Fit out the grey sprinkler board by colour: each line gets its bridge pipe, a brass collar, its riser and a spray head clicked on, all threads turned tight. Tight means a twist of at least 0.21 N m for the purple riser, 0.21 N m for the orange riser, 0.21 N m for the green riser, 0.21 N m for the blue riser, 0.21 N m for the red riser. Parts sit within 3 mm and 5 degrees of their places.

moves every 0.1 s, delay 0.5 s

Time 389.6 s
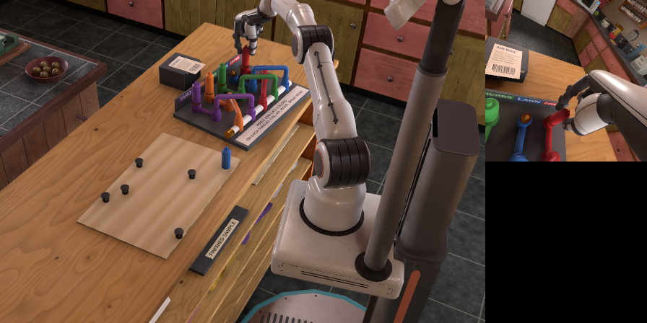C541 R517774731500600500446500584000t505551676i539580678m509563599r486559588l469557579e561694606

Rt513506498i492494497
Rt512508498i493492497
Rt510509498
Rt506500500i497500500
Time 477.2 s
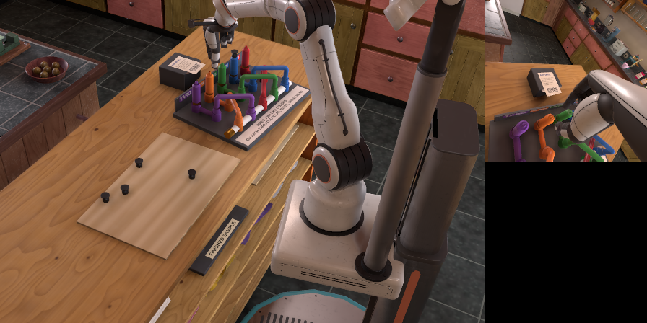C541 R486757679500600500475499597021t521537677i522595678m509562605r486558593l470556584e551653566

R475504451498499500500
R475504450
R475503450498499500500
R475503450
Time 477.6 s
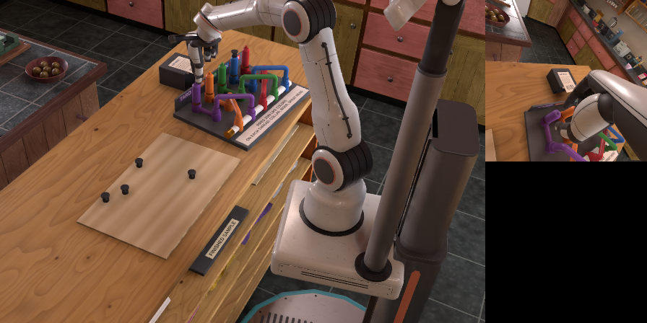C541 R474759657500600500474500596021t522537677i522595678m509562605r486558593l470556584e549650556

R474504450498499499500
R475506451
R475509451499498500500
R476514452
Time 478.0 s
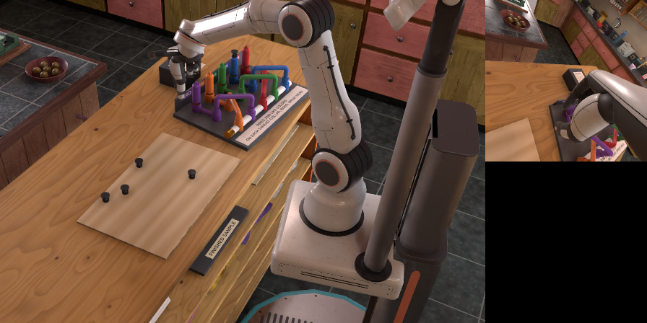C541 R462761636500600499473501596021t522537677i522595678m509562605r486558593l470556584e547648549

R478521456498499500500
R481529462498499500500
R487538473
R492540482
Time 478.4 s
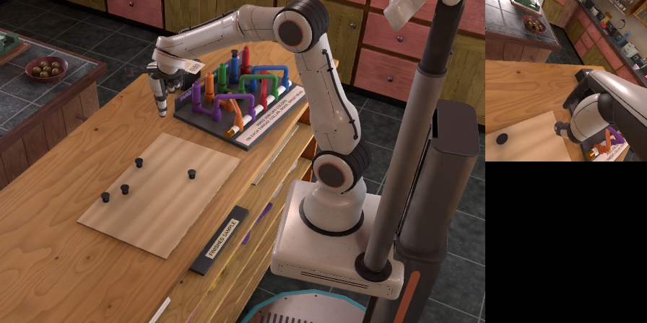C541 R450763615501600498472502596021t522537677i522595678m509562605r486558593l470556584e543648543

R497534491
R499523497
R501510500
R501501500
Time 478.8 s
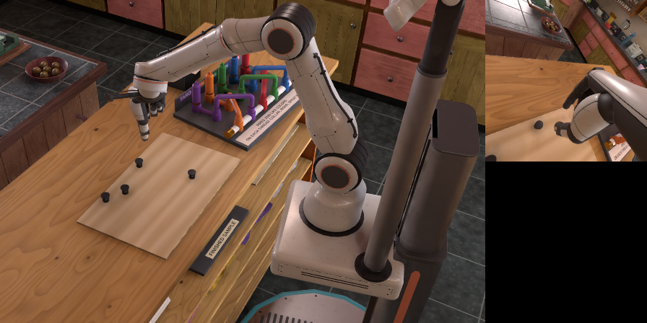C541 R441772599502600497471503596021t522537677i522595678m509562605r486558593l470556584e536651541

hold
hold
hold
hold
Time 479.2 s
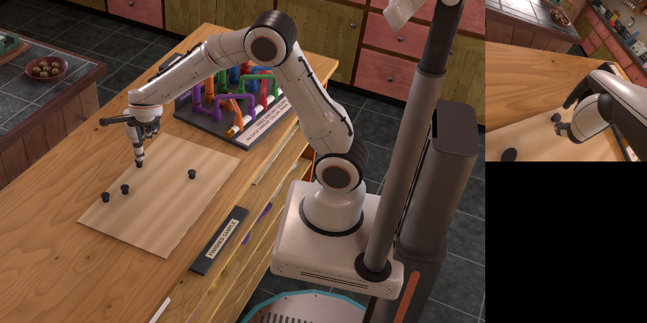C541 R438787594502600497470504595021t522537677i522595678m509562605r486558593l470556584e528656542

R501499501
hold
R501500501
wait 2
R501507501
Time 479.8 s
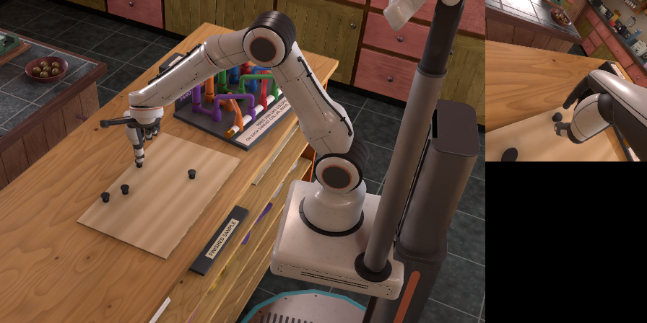C541 R438787594501600497470504595021t522537677i522595678m509562605r486558593l470556584e528656542

R501516501499500500500
R501520501
R501516500
R502509500
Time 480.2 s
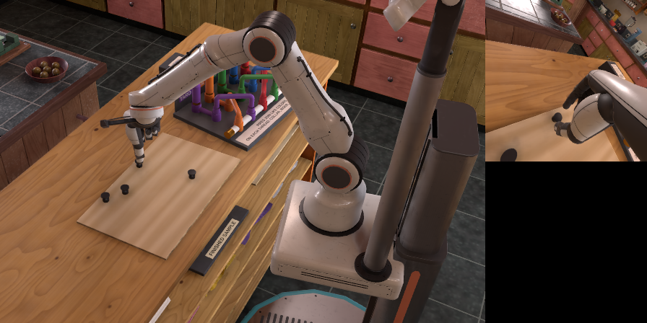C541 R438787595501600497470504595021t522537677i522595678m509562605r486558593l470556584e528656542

hold
R501499500
hold
Rt500504500i500497500
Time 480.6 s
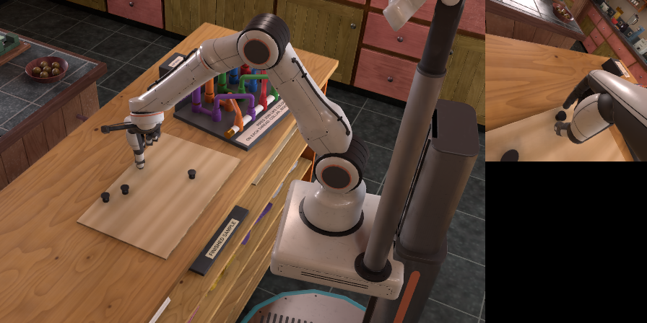C541 R438795595502600496470505595021t522537677i522595678m509562605r486558593l470556584e524659544

Rt500506500i500494500
Rt500506500
Rt499505500i500494500
Rt500505500i501494500
Rt500505500i501494500
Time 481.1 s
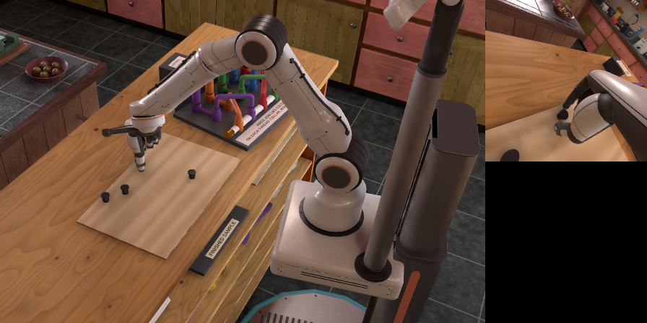C541 R438796595501600496470505595021t522537677i522595678m509562605r486558593l470556584e524659544

Rt500501500
Rt500505498i500494498m500500499r500500499
Rt501510497i501490497m500500496r500500496l501500496
Rt501514496i501487496m500499495
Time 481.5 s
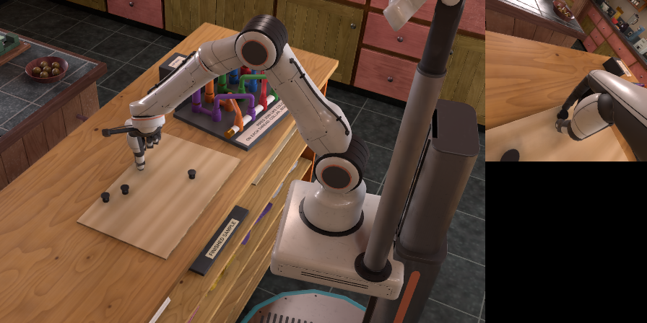C541 R438796595501600496470505595009t521545677i522588679m509562605r486558593l470556584e524659544

R501497500i502488496m500500495r500500496l501501496
R501488501t501514496i502488496m500500495r500500496l501501496
R502476503m500500496r500500496
R507465512m500500496r500501496l500501497
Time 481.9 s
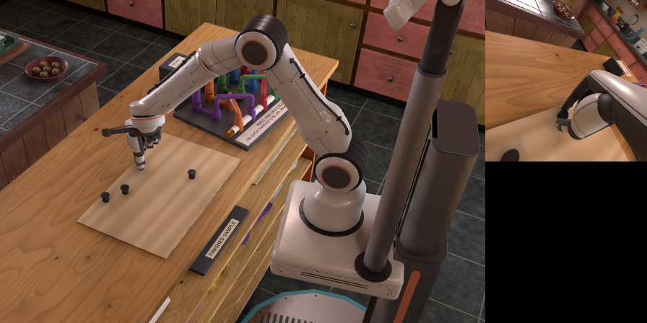C541 R438796595501600496470505595007t521546677i522585678m509562604r486558592l470556583e524659544

R513462523m500500496r500501496l500501497
R518465534
R522471540t501513497m500500496r499501496l500501497
R523478543
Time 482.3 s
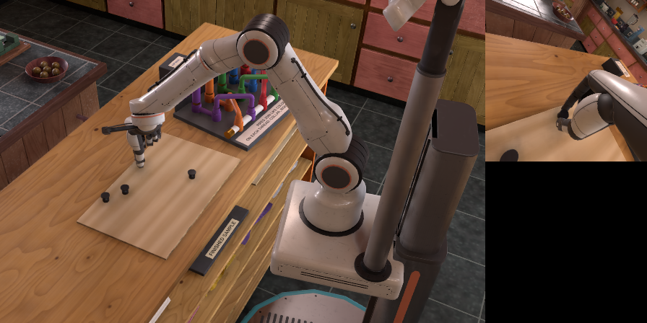C541 R438791595501600496470504595005t521547676i522584678m509562598r486557587l470557578e526657543

R524481545m500501496r499502498l500501498
R525483547500500500500
R525485547m500501498r500502499
R525486547500500500500
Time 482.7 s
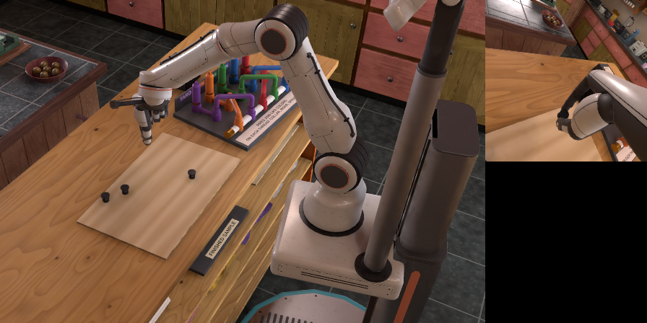C541 R446776608501600495470505595005t521547676i522584678m509562593r486558582l470558575e536651545

R525487546
R525487546
R525486547
R525486545500501499500
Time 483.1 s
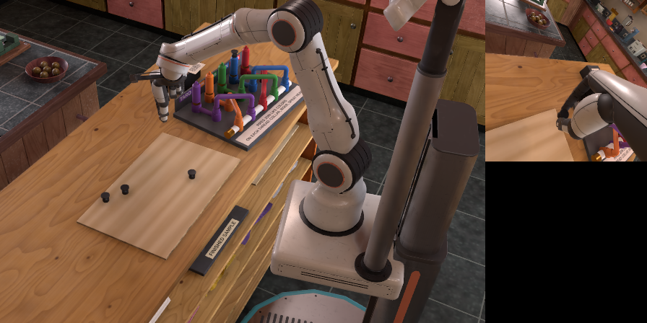C541 R456769628501600495470505595006t521547677i522585678m510564590r486560580l469559573e543650550

R525486546
R525487546
R525487545
R524486545
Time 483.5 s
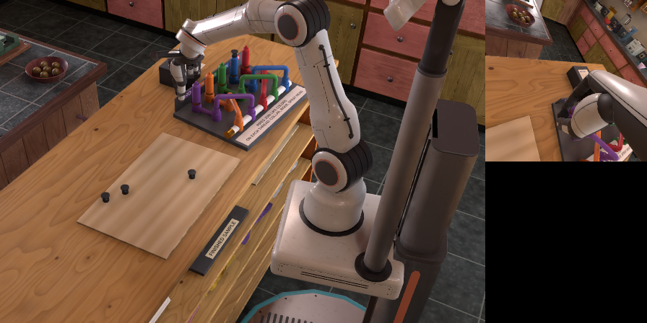C541 R468764648501600494469506595006t521547677i522585678m510564589r486561580l469559573e547651557

R525487546500500500500
R525490546
R525494545
R523503543
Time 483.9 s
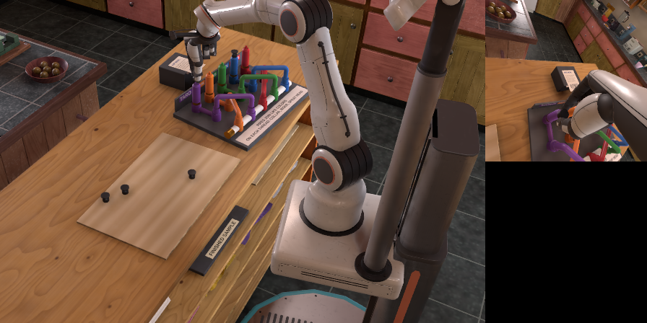C541 R479758668502600493470507595006t521547677i522585678m510564589r486561580l469559573e549654565

R520512537
R513518524
R506517509
R502510501
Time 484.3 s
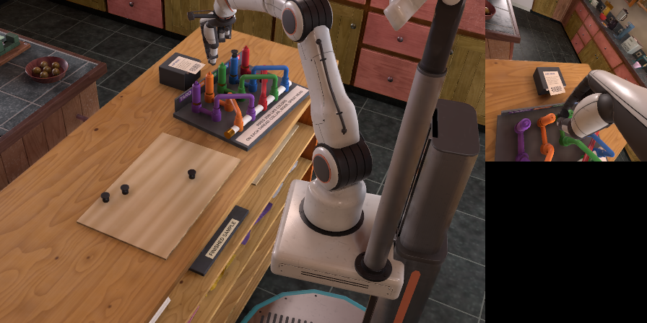C541 R489754686502600492470508595005t521548676i522584678m510564589r486561580l469559573e550658573

hold
hold
hold
hold
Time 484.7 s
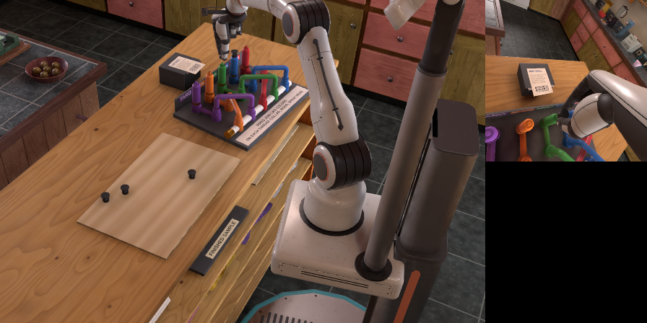C541 R497761700502600492470508595005t521548676i522584678m510564589r486561580l469559573e551667584

hold
R500499498
R500499497
hold
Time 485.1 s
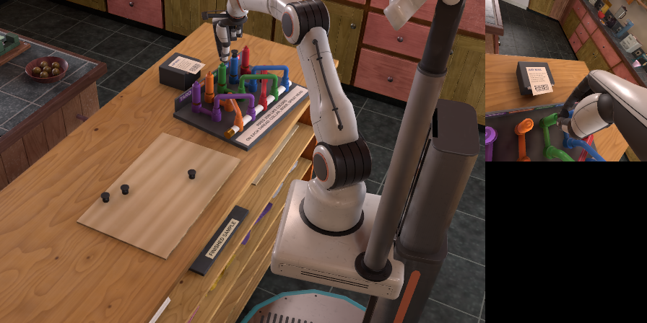C541 R497762700502600493470507595005t521548676i522584678m510564589r486561580l469559573e551666584

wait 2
R501501498502500500500
R501502497505500501500
R501503497t502513497
R501503498
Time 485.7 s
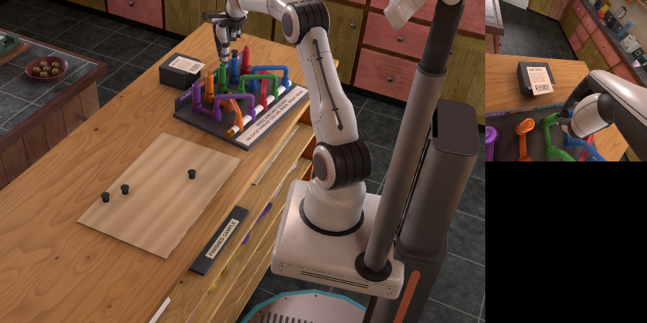C541 R496762700502600493470507595005t521548676i522584678m510564589r486561580l469559573e551666584

hold
R500500499
hold
R501499499
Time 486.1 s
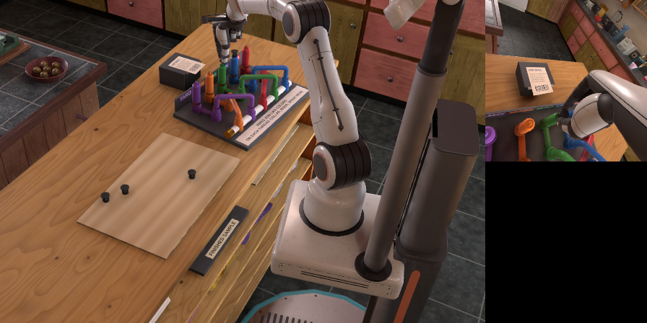C541 R496763699501600497470503595005t521548677i522584678m510564589r486561580l469559573e552664582

hold
hold
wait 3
R502498500504500500500
R501497500506500500500
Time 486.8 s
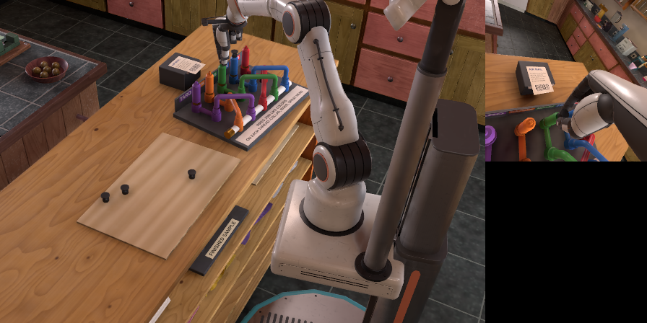C541 R496764699501600497470503595005t522548677i522584678m510564589r486561580l469559573e551665582

R500497499504500500500
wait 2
R501499498
hold
R501500498501500500500
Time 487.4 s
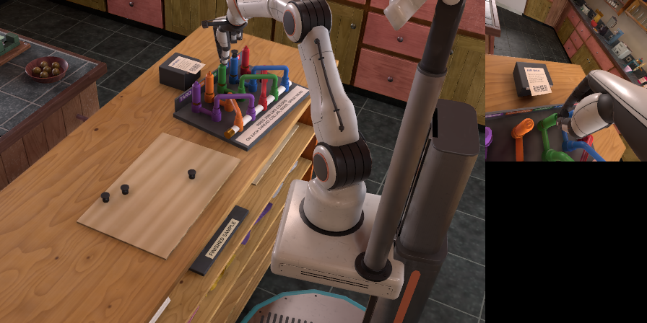C541 R497764700501600503470497595005t522548677i522584678m510564589r486561580l469559573e552663581

R501501498502500500500
R500502497
R500502498
R501502499
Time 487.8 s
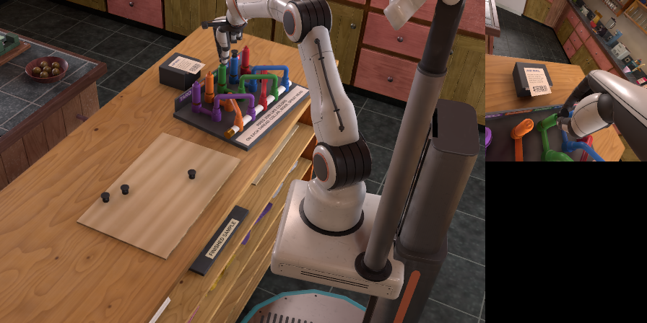C541 R497764700501600503470498595004t522549677i522584678m510564589r486561580l469559573e552663580

hold
hold
Rt501511496i501490497
Rt501505499i501495499
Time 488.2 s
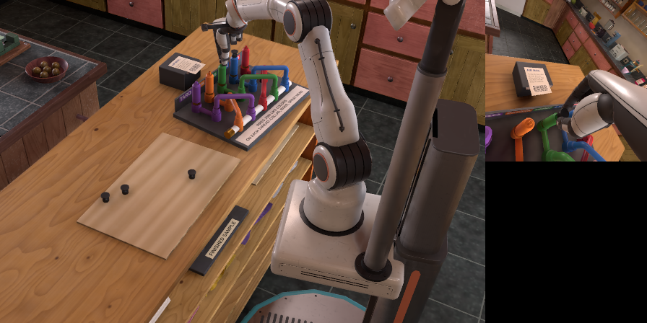C541 R497765700502600505470496595004t522548677i522584678m510564589r486561580l469559573e552663580

Rt500499500i500501500
hold
Rt500499500i500502500
Rt500498500i500502500
Rt500496500i499504500
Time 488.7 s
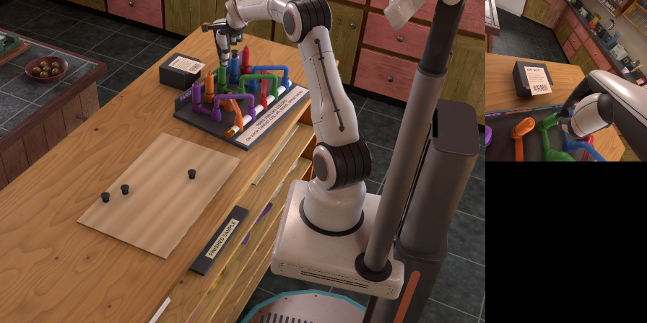C541 R497765700502600505470496595004t522548676i522584678m510564589r486561580l469559573e552663580

Rt500492500i499508500m500497505r500499502l501497503
Rt500494500m500496507r500497509l501496505
Rm499501508r500498506l501498507
Rm499500505l500499504
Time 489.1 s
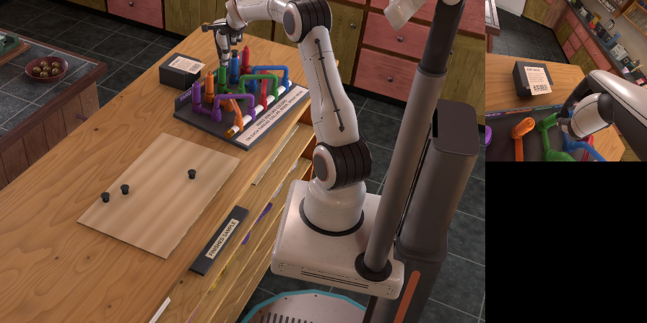C541 R497765700502600505470496595007t522546677i523586678m510564589r486561580l469559573e552663580

Rr500500503l501500503
Rm500500503l501500502
R500493499499499501500m500500503r500500503l501500502
R501486499498499501500m500500503r500500503l500500503
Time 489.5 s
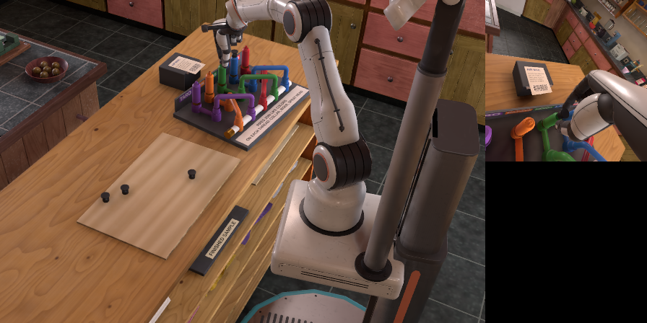C541 R497765700502600505470496595017t521539677i522594678m510560595r486558586l469556577e552663580

R501481499498500501500m500500503r500500503
R500481499498500502500m500500503l500500502
R500486500m500500503r500499502
Rm500501503l501500501
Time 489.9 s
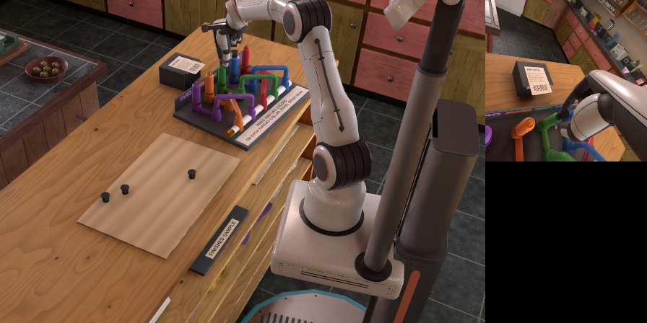C541 R497765700501600504470496595018t521539677i522595678m509561599r486558589l470556581e552663580

hold
hold
Rt500502500i500498500
Rt500506500i500495500
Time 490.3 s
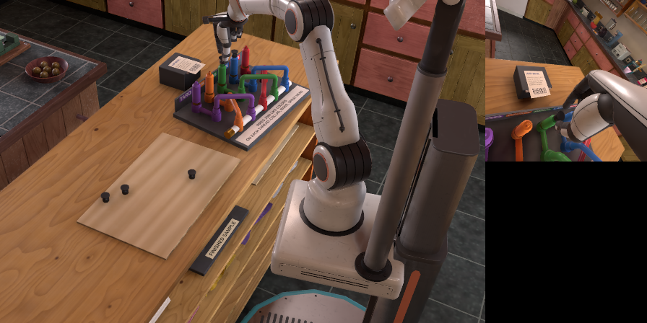C541 R496758700499600502469498595018t521539677i522595678m509561603r486558592l469555584e553662579

Ri500495500
Rt500505500i500494500
Rt500505500i500494500
Rt500505500i501494500
Rt500505500i501494500
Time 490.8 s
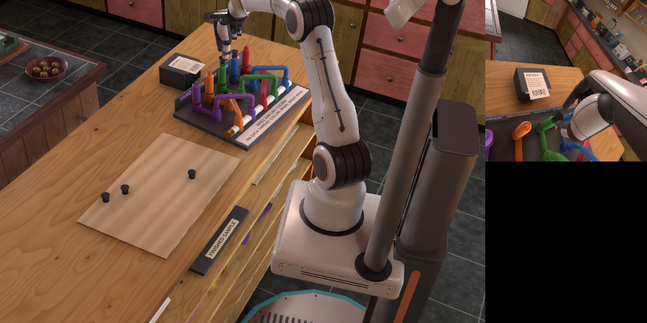C541 R496758700499600501469498595018t521539677i522594678m509562605r486557594l470555585e553662579

Rt500505500i501494500
Rt499505500i500494500
Rt499505500i500494500
Rt500505500i501494500
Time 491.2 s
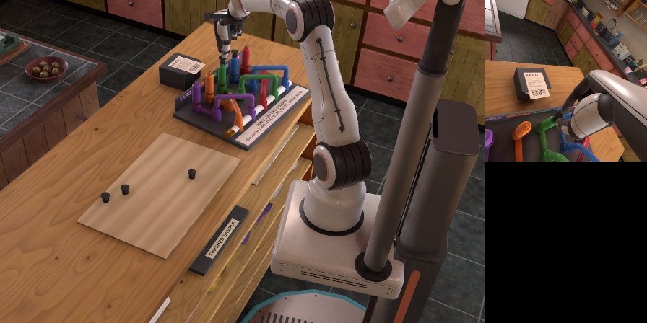C541 R496758700499600501469498595006t522547677i522586678m509562605r486557594l470555585e553662579

Rt500506500
Rt501503499i501496499
Rt501508497i501491497m500500497r500500497l500501498
Rt500504498i500495498m500499495r500500496l500500496
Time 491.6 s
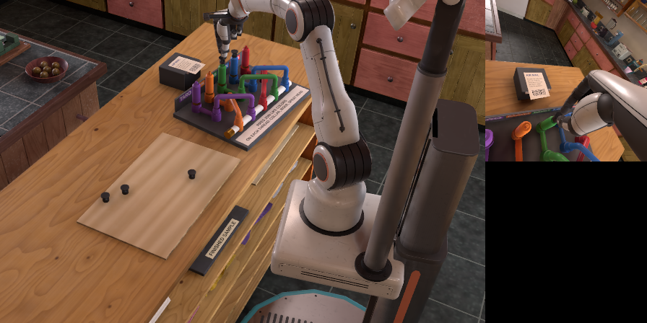C541 R496758700499600501469498595000t522552677i523580679m509562605r486557594l470555585e553662579

Rt500505499i500495499r500500496l501500496
Rm500500496r500501496l501501497
Rm500501497l500501498
R501502499499499500500t501504499i501496499
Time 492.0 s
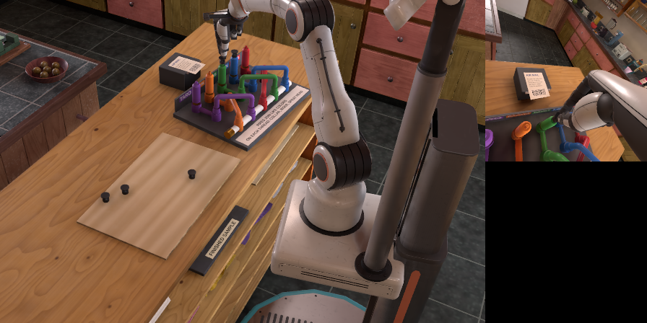C541 R496758700499600501469498595000t521557677i524575679m509562605r486557594l470555584e553662579

R502506499t501503499i501497499m500501500r499500500
R502508500t500503499m500500502r499500502l501500501
R501506499t500503499i500499499m500500503r500500503l501499502
R500507498t500504499i499501500m500499504r500500503l501499503
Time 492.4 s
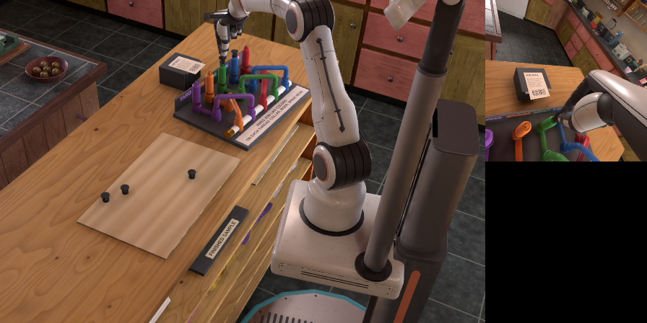C541 R496758700499600501469498595000t521557677i523574679m509561599r486558588l470556580e553662579

R500510498m500500504r500500503l500499503
R500513497r500500503
R500516497m500500502l500500502
R499516498
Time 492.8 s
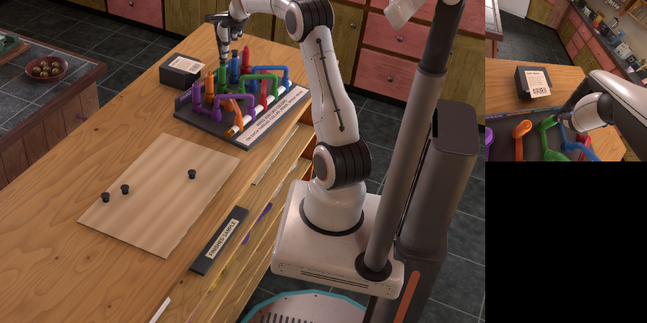C541 R497760700499600501468499595000t521555677i524572678m509562600r486558589l470557580e553663581

hold
Rm500500501
hold
hold
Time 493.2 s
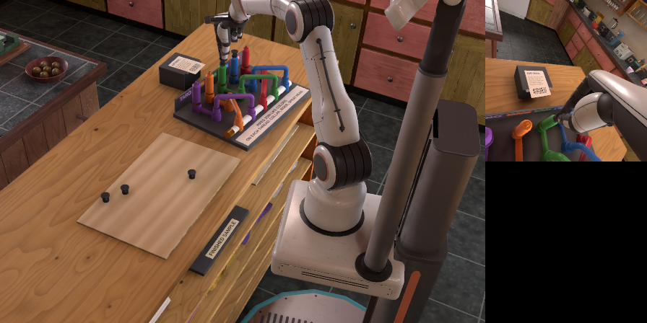C541 R497761700499600501468498595000t520555677i524572678m509562604r486557592l469555583e553663581

R501506498
R501501498
R500497498
R500493498
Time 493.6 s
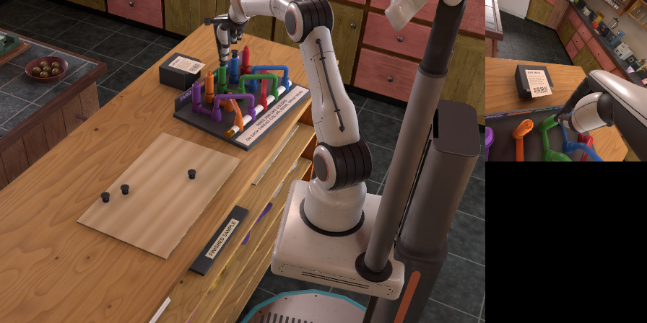C541 R497762700499600501468499595000t520555677i524572678m509562605r486558593l469556584e552663581

Ri500501500
R501496499r500500501
hold
hold
hold
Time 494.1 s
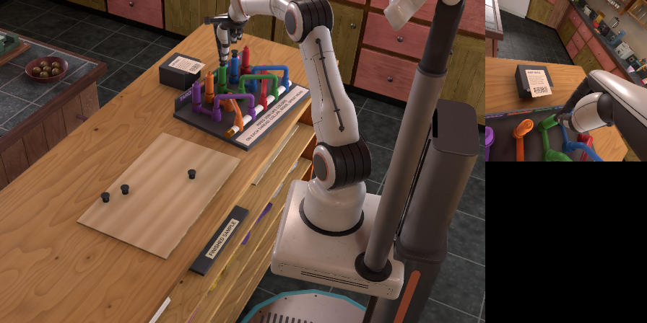C541 R496761700499600500469499595000t521555677i524572678m509562605r486558593l469556584e553663581

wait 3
R501503498500499500500
R501506497501498500500
R501507498
R500506498
R500507499
R500507499
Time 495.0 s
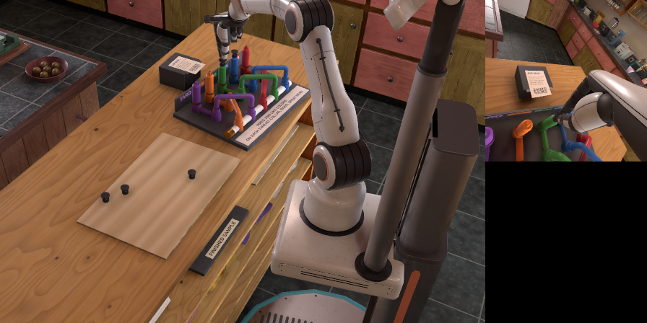C541 R497761700499600501468499595000t521555678i524572678m509562605r486558594l470556584e553663581

R500505499
R500502499t501512497i501493498m500500496r500500496l501501496
R500497499m500499495
R500493499r500500496
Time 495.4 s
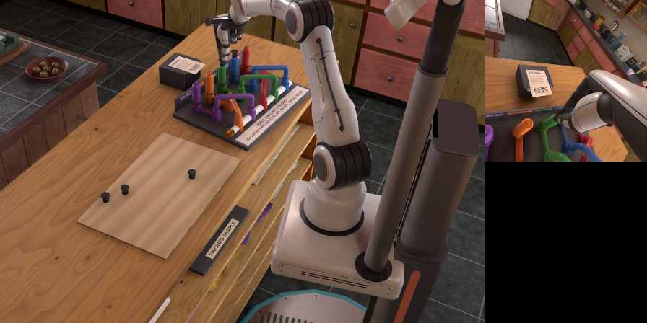C541 R497762700499600502467498594000t521555678i524572678m509562605r486558594l470556584e553663581

R500493499t501504499i500501500m500500496r500501496l500500497
Rt501505499i500499500m500501500r500500499l500499500
Rt501504499i500499500m500501502r500500502l500499502
Rt501505499m500500504r500499504l500499504
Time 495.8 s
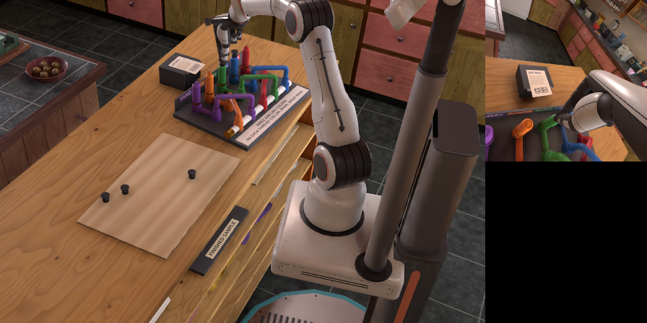C541 R497762700499600501467498594000t521555678i524572678m509562605r486558593l470556583e553663581

Rm500500503
Rm500500502r500500502
Rt501503499i500499500m500500502l501500501
Rr500500501l501500501
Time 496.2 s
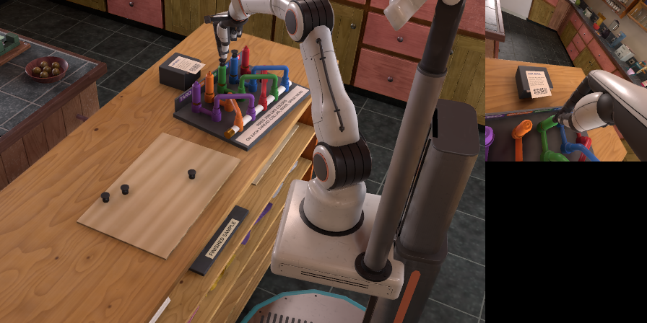C541 R496760700499600501467499594000t521556678i524573678m509561599r486558588l470556579e553663580

hold
Rt501504499i501497499
hold
Rt501505499i501496499m500500499
Rm500500498r500500499l500501499
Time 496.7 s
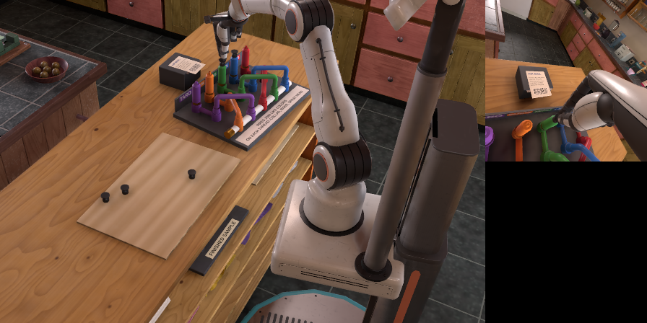C541 R496760700499600501467499594000t521557678i523575679m509561604r486557593l470555584e553663580

Ri500496499r500500498l500501498
Rt501501499i500499499r500500499l500500499
Rm500500501r500500501l500500501
Rm500500502
hold
Rt500504499
